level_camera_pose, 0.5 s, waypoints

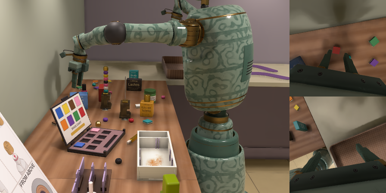R 157 261 2133, -26 97 4, 16 0 99, 110. L -320 435 1647, -15 99 6, 37 0 93, 38. Base. Camera 499, 1 28 96, 100 -2 0
R539565783474597504516500599110 L420609662485599506537500593038 B500500500

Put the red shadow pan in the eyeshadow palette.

L419620661484599506534500594038
